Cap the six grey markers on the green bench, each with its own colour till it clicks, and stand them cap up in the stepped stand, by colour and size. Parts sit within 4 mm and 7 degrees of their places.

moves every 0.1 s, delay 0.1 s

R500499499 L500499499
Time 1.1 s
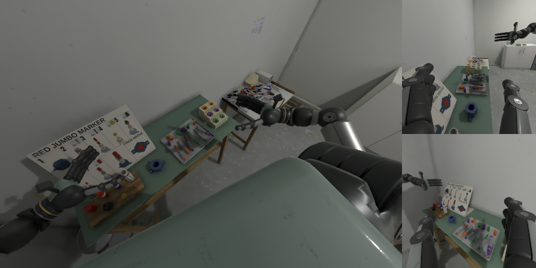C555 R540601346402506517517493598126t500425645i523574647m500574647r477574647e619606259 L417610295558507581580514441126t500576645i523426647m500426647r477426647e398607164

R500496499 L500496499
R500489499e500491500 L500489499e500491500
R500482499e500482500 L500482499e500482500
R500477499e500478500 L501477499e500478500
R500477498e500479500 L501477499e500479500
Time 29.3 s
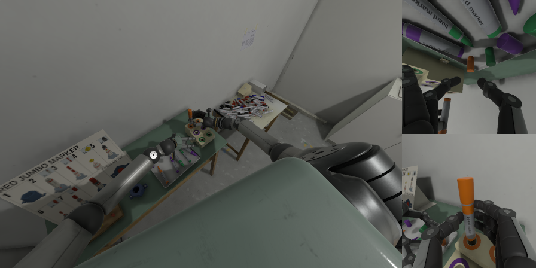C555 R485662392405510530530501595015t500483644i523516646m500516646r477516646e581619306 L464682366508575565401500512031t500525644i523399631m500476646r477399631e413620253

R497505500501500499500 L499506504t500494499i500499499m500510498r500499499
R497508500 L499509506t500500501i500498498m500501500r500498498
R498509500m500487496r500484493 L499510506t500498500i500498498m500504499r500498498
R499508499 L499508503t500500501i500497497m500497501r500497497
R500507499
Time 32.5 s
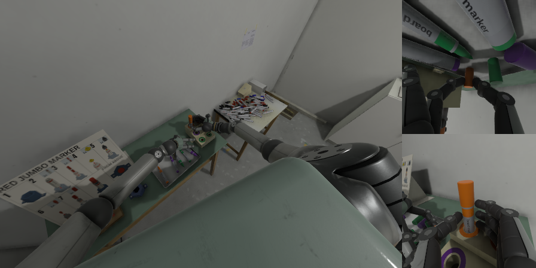C555 R485674393405510530530500595024t500478644i523520646m500520647r477520646e573619310 L464692371508576565401500512010t500514644i523404635m500486646r477402633e419619258

R509493495t500499500 L499487497i500505504r500507505
R516487493502500499500i500501500 L498476495t500476487i500507504m500537477r500507504
R515482491511499494500t500499501i500501500 L497464490500502499500t500482491i500507504m500529484r500507504
R509481488521497488500r500501501 L494458483499504499500t500488495i500506503m500521491r500507504
R502482486531494483500 L489461474498505499500t500487495i500505503m500522490r500507504
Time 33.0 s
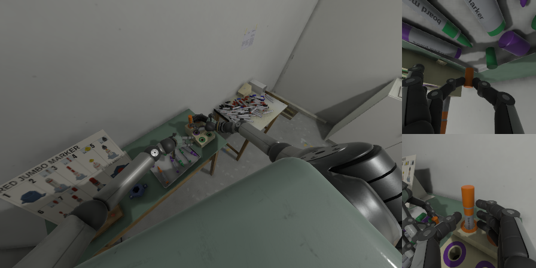C555 R490670390405512530529493595028t500477644i523522646m500522647r477522646e582619305 L464683369509576565401501513010t500514644i523414642m500486646r477412640e414619255

R497484483536492479500 L486468467497506499500t500484493i500505502m500526487r500507504
R492486479540489477500 L483472461497507498500t500481491m500530484
R489489476542487476500 L482476458497507498500t500478489m500533481e474497475
R488491475543485475500 L482480455497507498500t500475487i500502501m500536477
R486493475542483475500 L482482455497507498500t500473485m500539474
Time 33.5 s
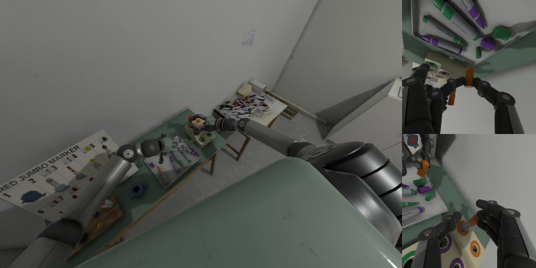C555 R488662381409530528497426568028t500476645i523522646m500522647r477523647e597611303 L456666351518578560403504524011t500515644i523421644m500487646r477420645e400619242

R485495475542480475500 L481484454497507498500
R484496474541478475500e503483516 L480486453497507498500
R483497473540476476500e499485517 L481488452497507498500t500474486
R482498473539474476500 L481490451497508498500
R482499473537472476500 L481492452498508498500
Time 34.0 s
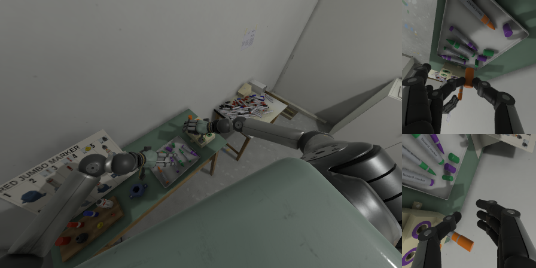C555 R480661367417550526446417488028t500476645i523522646m500522647r477523647e602602310 L446657326528580553407508536010t500514644i523422645m500487646r477421645e386613225

R481500473536470476500 L481493453498507498500
R481501474534469477500 L483496455497507497500
R481502474533468477500 L484499457497507497500
R481503474532465478500 L484502460498507498500
R481504473531463478500 L485505463499507498500t500479490i500501500m500533481r500501500
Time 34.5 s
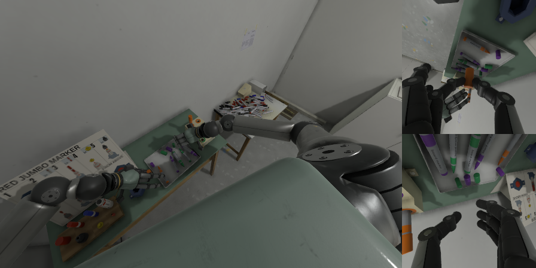C555 R470662354430568522451476416028t500476645i523522646m500522647r477523647e594600319 L437654302538581545413513548010t500514644i523422645m500487646r477421645e374601204

R481504473530462478500 L490509473499506498500t500485493i500503501m500525487r500502501
R481505474527462479500 L494511484499505498500t500489495m500519491
R481506476525460480500 L498508493i500501500r500502500
R481508476524458480500 Lt500488495i500499500r500500499
R481509475522458480500 L501500499
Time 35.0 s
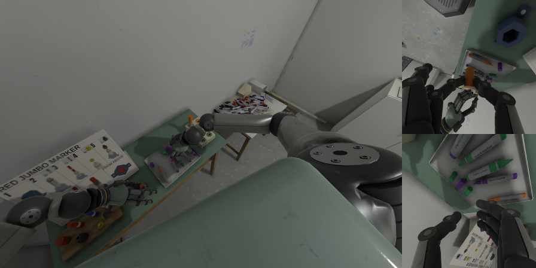C555 R460665340446582518524535409028t500476645i523522646m500522647r477523647e576599330 L432659289544580540419517556011t500516644i523425646m500487646r477423646e371593193

R481509475520457481500e445487517
R482510476517456482500e446486513
R482513476516454482500
R483516478514454483500
R484517480513453483500
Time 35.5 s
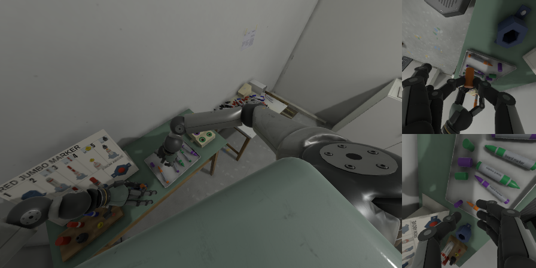C555 R450672326464593512590538476028t500476645i523522646m500522647r477523647e548593337 L432659289544580540419517556011t500516644i523423646m500487646r477422645e371592192

R487520482510454485500
R490522485508459487500
R494520491505470490500
R498516496502481494500
R501509499501490498500
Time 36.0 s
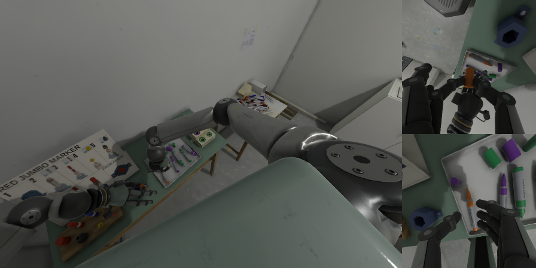C555 R443683318482598508584511553028t500476645i523522646m500522647r477523647e524588335 L432659289544580540419517556011t500516644i523423646m500487646r477422645e371592193

R502502500
hold
hold
hold
hold
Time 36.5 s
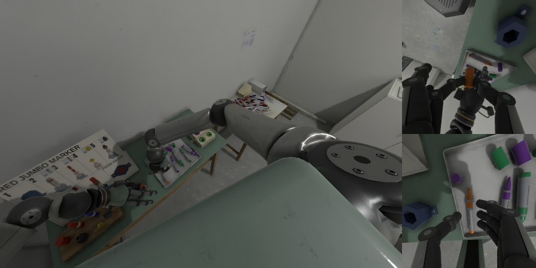C555 R443685318483598507579509560028t500476645i523522646m500522647r477523647e522588334 L432659289544580540419517556011t500516644i523423646m500487646r477422645e371593192

hold
L502499500
R503500500 L503500501
hold
hold
L501499499
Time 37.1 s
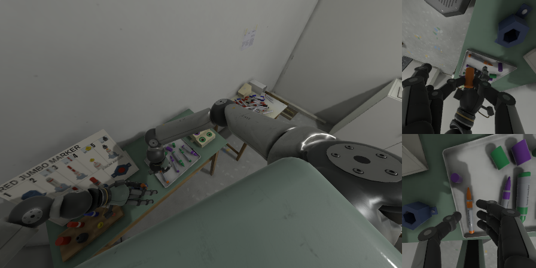C555 R443686318483598507579509560028t500476645i523522646m500522647r477523647e523588334 L433659290544580540419517556011t500516644i523423646m500487646r477422645e371593193

hold
R501503498499500497500t500504500i500497500m500496500r500496500
R502510496496500492500t500504499i500499500m500498499r500498499
R502515495495499490500t500512496i500494498m500494498r500493498
R501517496495499490500t500502500i500498500m500498500r500498500
R501516497496500493500t500505499i500498500m500498500r500497500
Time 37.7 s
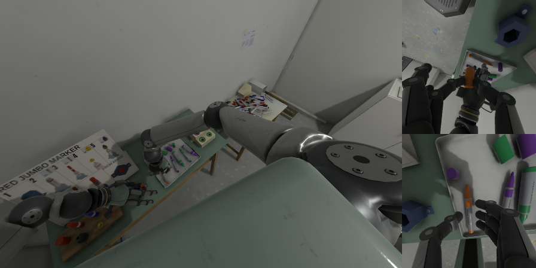C555 R444690317492600502580505560021t500481644i523520646m500519646r477519646e516589331 L433659289544580540419517556011t500516644i523423646m500487646r477422645e371593193

R502512498498500497500t500511496i500494499m500494499r500494499
R502508499t500497501i500500501m500500501r500501500
R502506500m500501501r500502501
R501505500r500503501
R501504500t500494502i500501500
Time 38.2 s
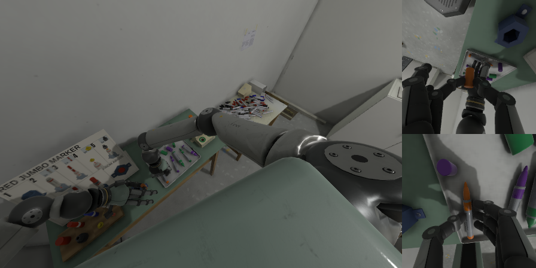C555 R444696316499600498580502560014t500484643i523517646m500517646r477517646e511592326 L433659289544580540419517556011t500516644i523423646m500487646r477422645e371593193

R501502499t500498501
Rm500501500
Rr500501500
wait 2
Rt500503500i500497500m500497500r500497500
Rt500505500i500496500m500496500r500496500
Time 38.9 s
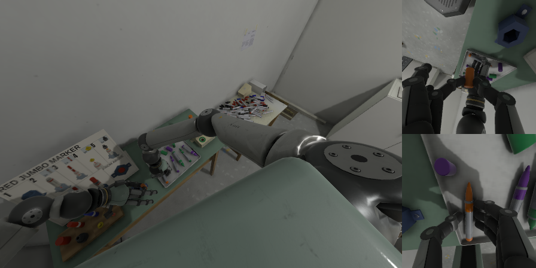C555 R444697316499600499580502560019t500480645i523518646m500518646r477518646e510592326 L433659290544580540419517556011t500516644i523423646m500487646r477422645e371593193

Ri500496500
Rt500505500i500496500m500495500r500496500
Rt500506500i500495500m500495500r500496500
Rt500501499i500498500m500501500r500495500
Rt500505498i500498499m500498499r500498499
